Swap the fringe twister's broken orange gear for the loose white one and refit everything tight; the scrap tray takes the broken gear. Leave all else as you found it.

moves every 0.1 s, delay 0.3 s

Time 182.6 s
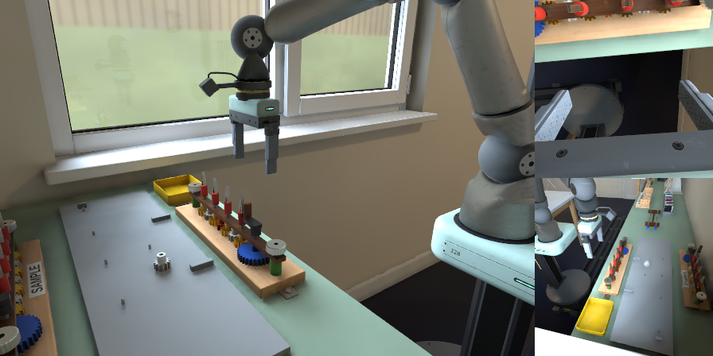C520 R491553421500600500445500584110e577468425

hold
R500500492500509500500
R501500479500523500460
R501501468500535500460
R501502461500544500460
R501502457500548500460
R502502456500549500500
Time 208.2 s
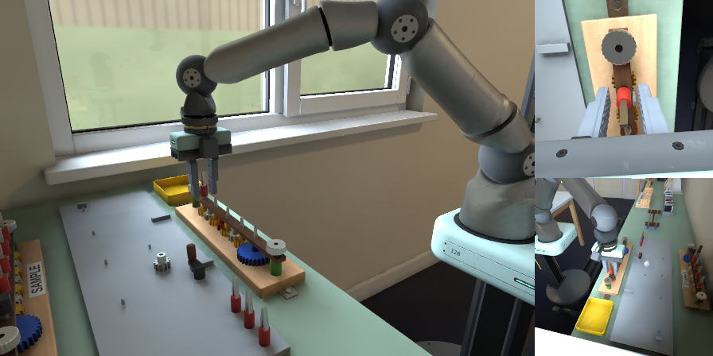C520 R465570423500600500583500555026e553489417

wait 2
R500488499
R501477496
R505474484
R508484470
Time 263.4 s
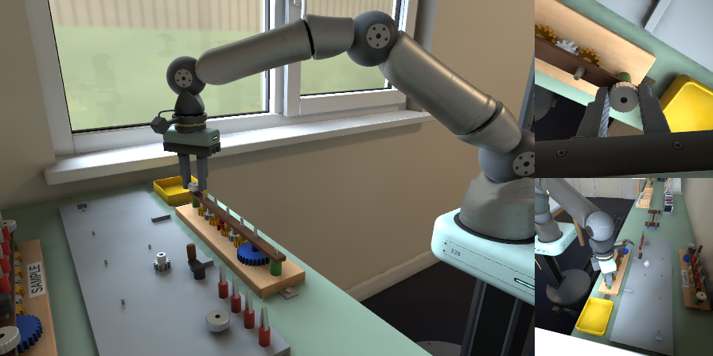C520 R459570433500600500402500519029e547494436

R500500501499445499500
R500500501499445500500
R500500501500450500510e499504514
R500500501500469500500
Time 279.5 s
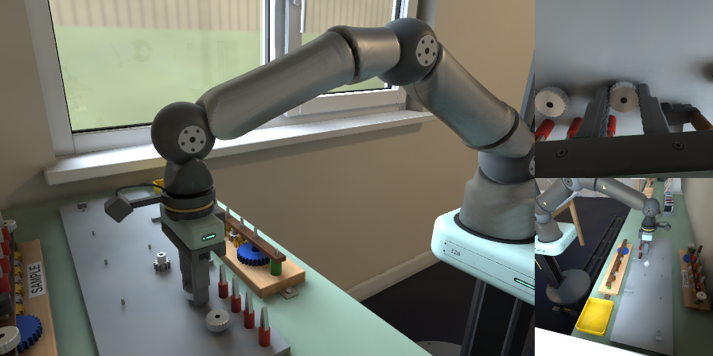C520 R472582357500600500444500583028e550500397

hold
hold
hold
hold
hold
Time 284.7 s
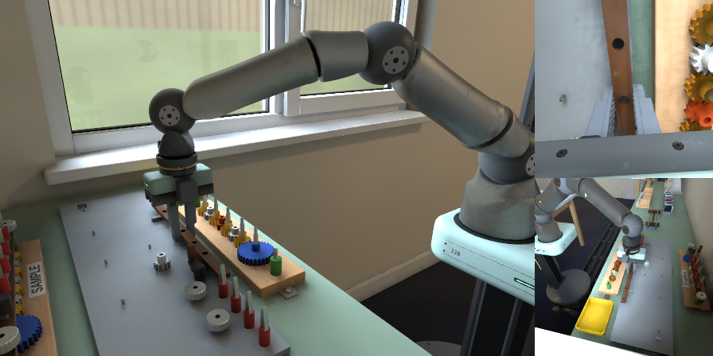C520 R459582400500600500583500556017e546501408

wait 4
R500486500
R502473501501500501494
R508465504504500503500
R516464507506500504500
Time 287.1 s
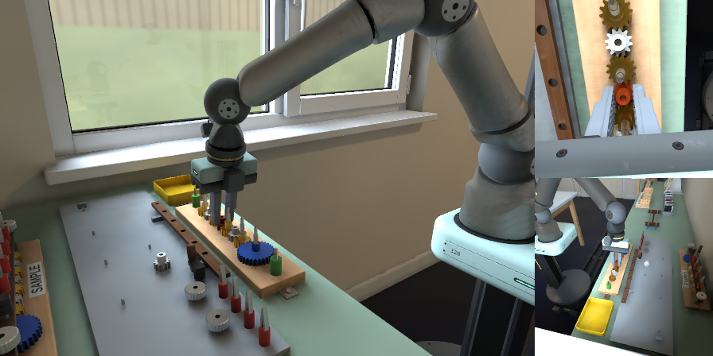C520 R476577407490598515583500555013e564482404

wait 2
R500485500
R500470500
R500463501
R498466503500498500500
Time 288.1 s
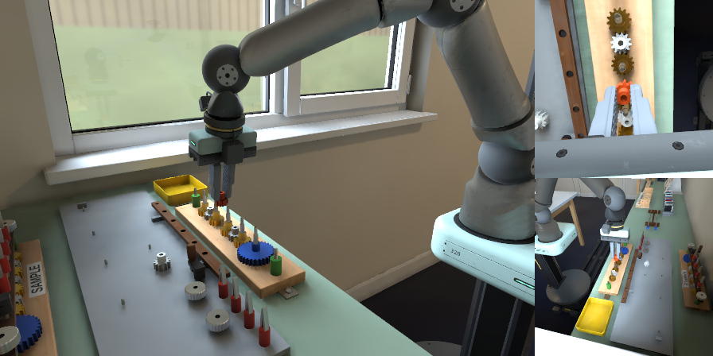C520 R475561408490598514582500557013e567478407

R475499547500489500500
R475502547500489500500
R475506547500489500500
R476509545500489501500
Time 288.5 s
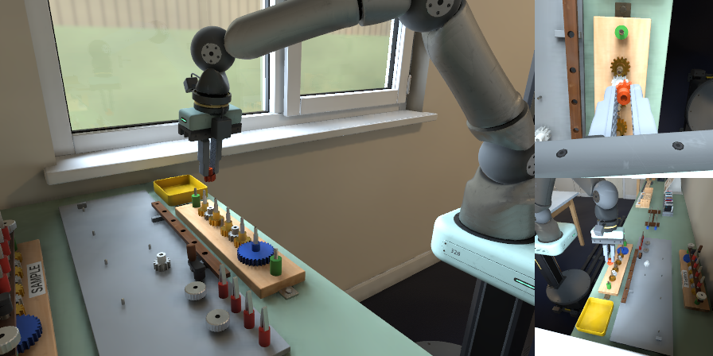C520 R466557426489599513573499568013e560482417

R477515541500490501500
R480519537500491501500
R487522525500493500500
R494522513500495500500
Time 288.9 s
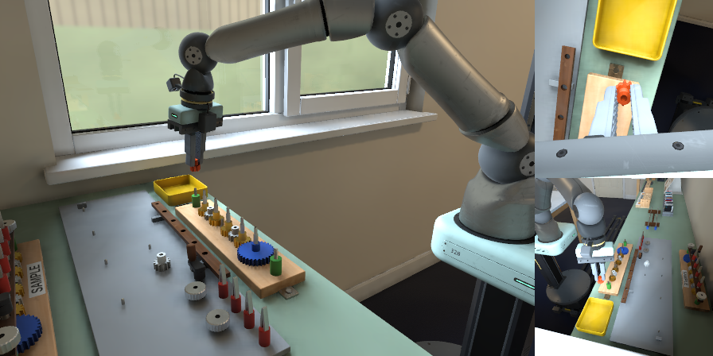C520 R455560446487599511560499580013e550491428

R497514504500497501500
hold
hold
hold
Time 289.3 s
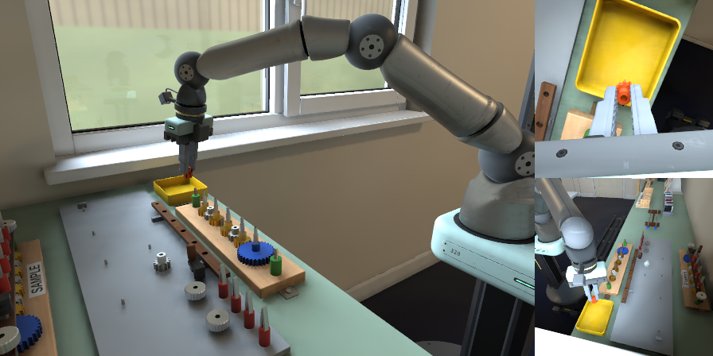C520 R450570455486599509552500585013e546496433

R500509499
R500519499
R500522500
R500518500
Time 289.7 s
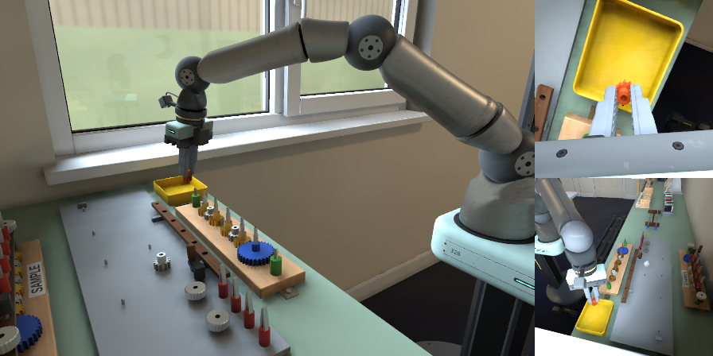C520 R450570455485598509552500585013e546497433

R500514500
R500511500
R500505500
R500502500
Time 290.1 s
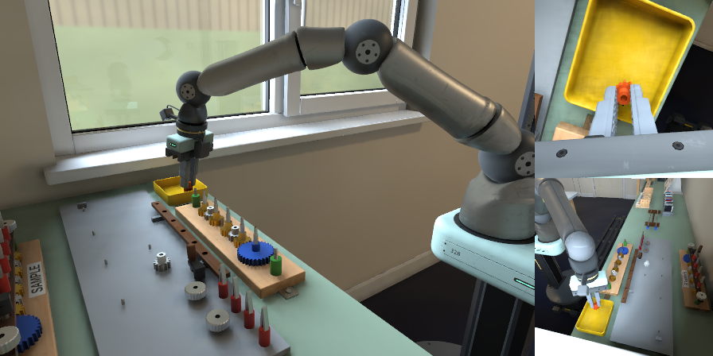C520 R450579455485598509552500585013e544499433

hold
hold
R500501500500500500513
hold
R500500500
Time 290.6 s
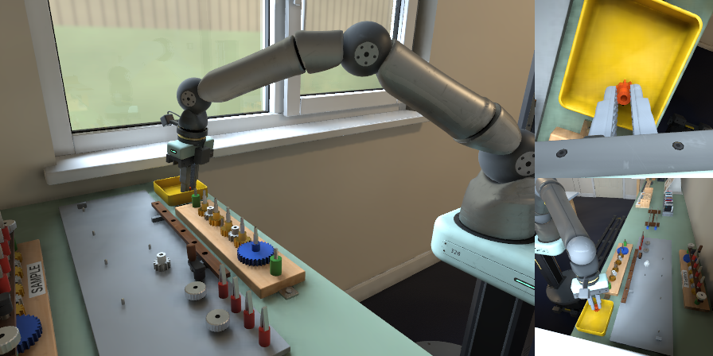C520 R450581455485598509552500585013e544499433

hold
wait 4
R500486500
R500472499
R500470494500498500500
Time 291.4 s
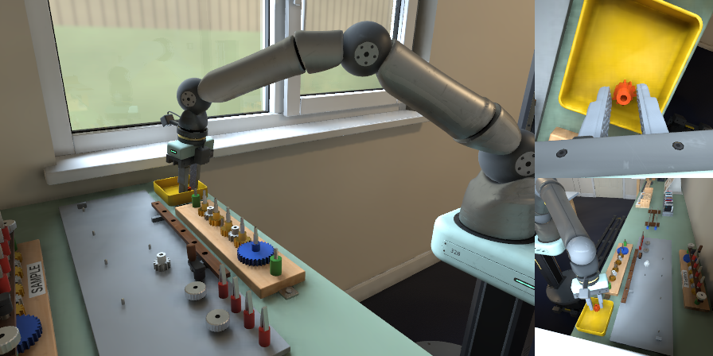C520 R450581455485598509552500585026e544499432

R501477485500495499500
R502483470500492499500
R502488456500490500500
R502493448500489500500
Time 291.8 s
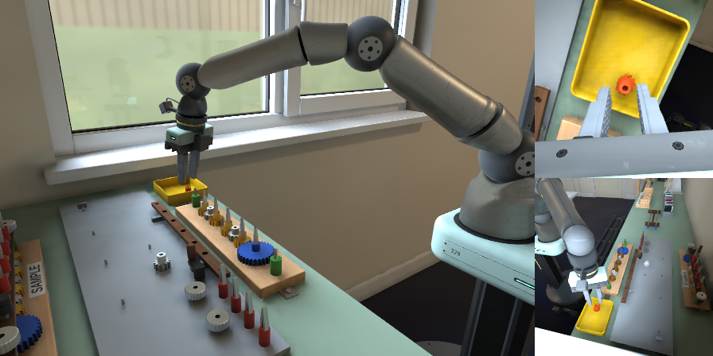C520 R450570453485598509550500587026e546496432

R503497446500489499500
R503500446500488499500
R503501447500488500500
R503502447500489500500
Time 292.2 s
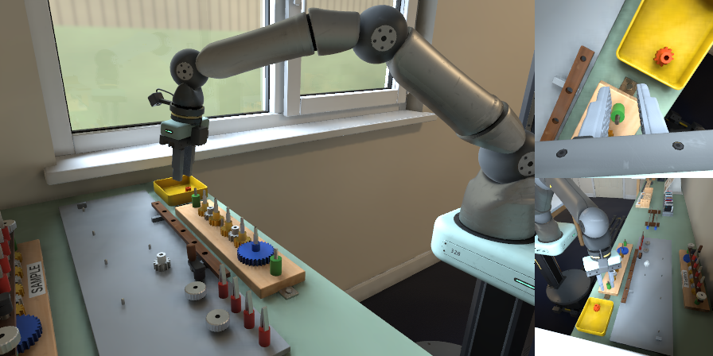C520 R451566434484599506536500593026e549492423

R504503446500488500500
R503504446500488500500
R503504448499489500500
R502504450499489500500
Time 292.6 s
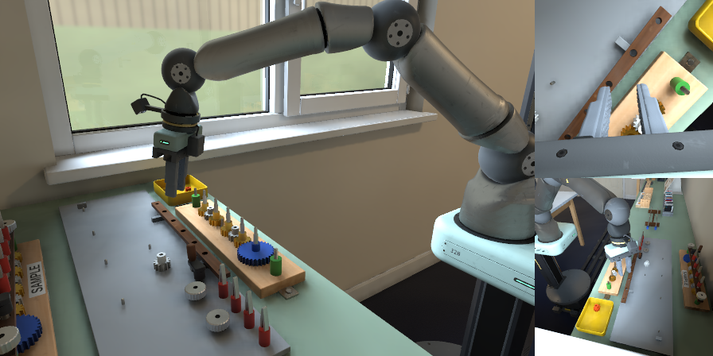C520 R453566410484599504519499598026e551492414

R503504453500490501500
R502504460500492501500
R502503471500493500500
R501502486
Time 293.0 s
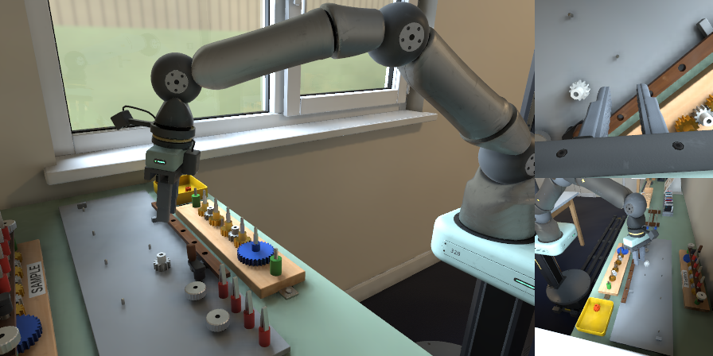C520 R454568387483599500502500600026e551495406

R500501495
hold
hold
R500512500
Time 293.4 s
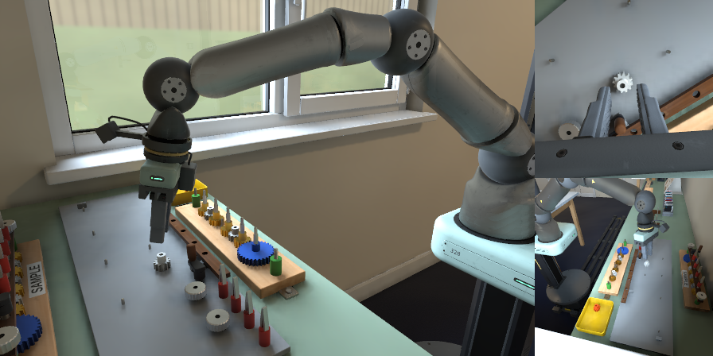C520 R455569377483599499494499600026e550497403

R500523500
R500525500
R500518500
R500511500
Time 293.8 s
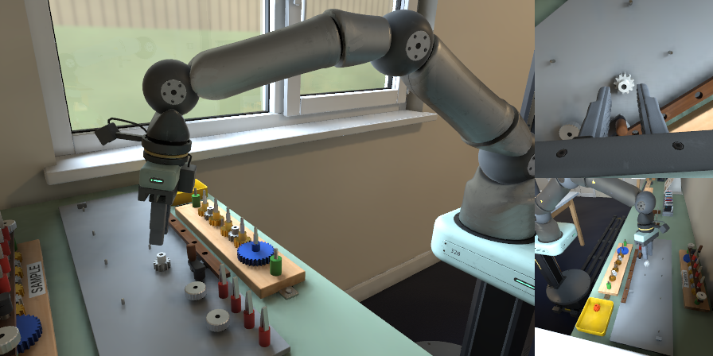C520 R455573377483599499494500600026e549498403

hold
hold
R500499500500500501474
hold
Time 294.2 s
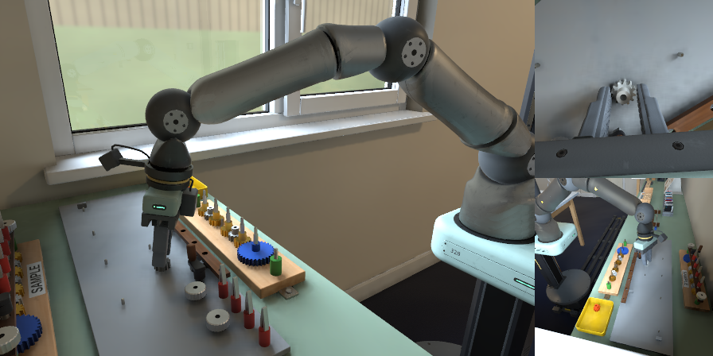C520 R455580377483599499494500600026e549499402

R500500500500500500500
hold
hold
hold
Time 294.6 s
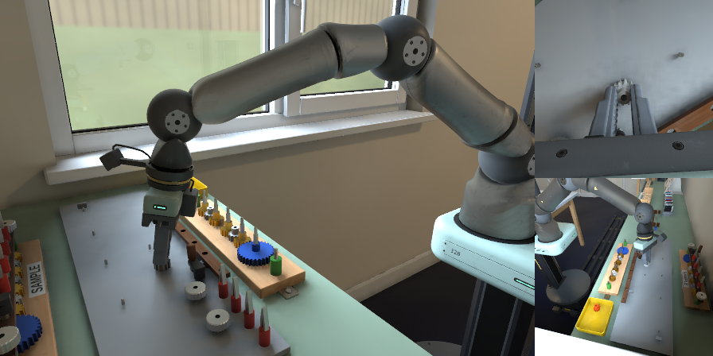C520 R455579377482598499494500600012e549499402

R500488500500501500500
R501474502500504499500
R505466508500514499500
R511465515499524499500
R519470525499530499500
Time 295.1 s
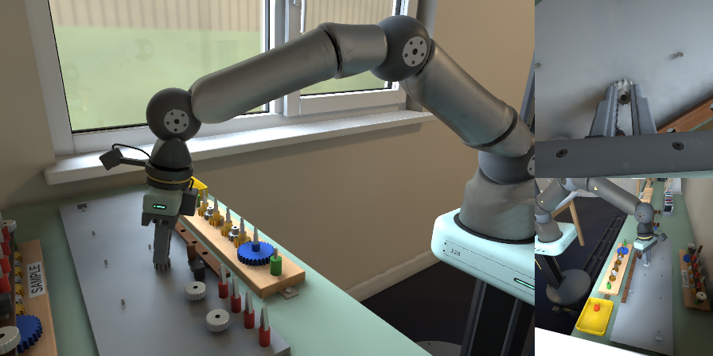C520 R455576377483598499495500600012e550498402

R524477534500532498500
R528486538501533499500
R529494540501533500500
R528502537501531500500
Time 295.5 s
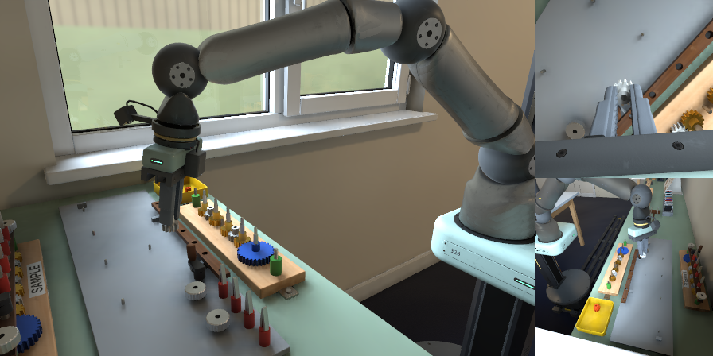C520 R461562385485599505532501595012e558488404

R524510533501528500500
R516517522501521500500
R507520510501512501500
R502521503501505500500
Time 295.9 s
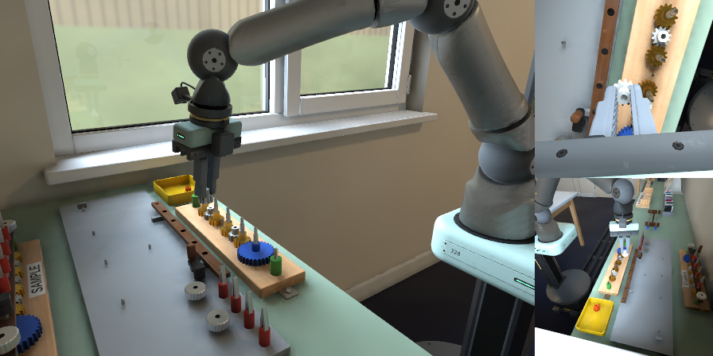C520 R473561402489599512573500568012e567479405

R501517501
R499510500500500500500
R500503500
hold
